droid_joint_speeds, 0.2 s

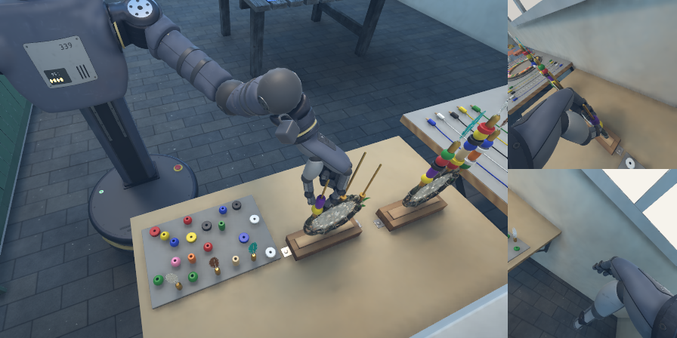R joints 99 51 -67 108 -107 95 -127, 540 -220 1035, 0 0 -100, 100 0 0, 96, tips 15 -12 123, 21 106 124, 4 106 125, -13 107 122, -28 104 102. L joints 63 29 -16 71 11 -94 59, 712 418 933, 28 -18 -94, -54 -84 0, 8, tips 15 -30 124, 15 -60 126, 7 -45 63, -10 -43 56, -22 -41 51. Torso joints 549. Base. Camera 907 179 1362, -57 27 -77, 41 91 2

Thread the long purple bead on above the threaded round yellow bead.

[0.00, -0.01, 0.00, -0.01, 0.00, 0.00, 0.00, 0.00, 0.000, 0.000, 0.000, 0.000, 0.000, 0.000, 0.000, 0.000, 0.000, 0.000, 0.000, 0.000, 0.000, 0.000, 0.000, -0.02, 0.01, 0.01, 0.00, 0.00, 0.01, 0.00, 0.88, 0.000, 0.015, -0.001, -0.001, -0.015, 0.000, 0.000, 0.000, 0.000, 0.000, 0.000, 0.000, 0.000, 0.000, 0.000, 0.000, 0.000, 0.000, 0.00]
